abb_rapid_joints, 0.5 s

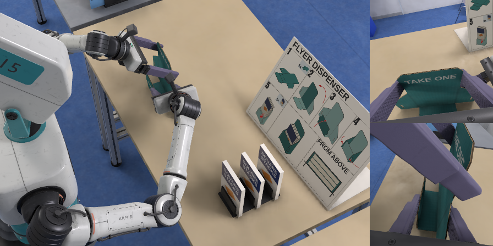R joints 61 1 -59 71 -98 59 -38, 500 219 67, 0 82 -57, 100 0 0, 48. L joints 44 48 -29 134 -145 97 49, 527 247 160, 78 1 -63, 1 -100 0, 115. Torso joints 316. Base. Camera 99 -971 1573, 22 55 -80, 92 -39 -1
T_ROB_R: MoveAbsJ [60.6,0.6,-58.7,71.1,-97.7,59.5,-38.1], vmax, fine, tool0;
T_ROB_R: g_MoveTo 48.1;
T_ROB_L: MoveAbsJ [44.0,47.5,-29.0,133.5,-144.6,97.4,48.9], vmax, fine, tool0;
T_ROB_L: g_MoveTo 114.8;
Set_torso [316.4];
Set_base [0.0,0.0,0.0];

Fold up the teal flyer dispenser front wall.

T_ROB_R: MoveAbsJ [57.2,0.2,-60.0,67.9,-97.8,56.6,-42.8], vmax, fine, tool0;
T_ROB_R: g_MoveTo 45.0;
T_ROB_L: MoveAbsJ [43.1,48.7,-27.9,133.9,-143.2,96.0,48.0], vmax, fine, tool0;
T_ROB_L: g_MoveTo 128.0;
Set_base [0.1,0.0,0.0];
